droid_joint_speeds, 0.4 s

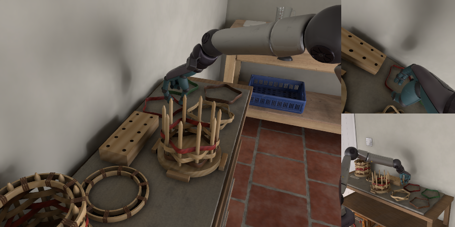R joints -19 45 -55 82 66 45 -50, 667 -129 86, 0 1 -100, 100 -10 0, 24, tips 15 27 124, 23 66 125, 6 67 125, -10 40 66, -21 39 59. Torso joints 582. Base. Camera 390 637 525, 31 -80 -52, -93 -36 1

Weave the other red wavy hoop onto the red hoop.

[0.07, 0.09, 0.10, 0.02, 0.11, -0.11, -0.07, 0.75, 0.000, 0.000, 0.000, 0.000, 0.000, 0.000, 0.000, 0.000, 0.000, 0.000, 0.000, 0.000, 0.000, 0.000, 0.000, 0.000, 0.000, 0.000, 0.000]
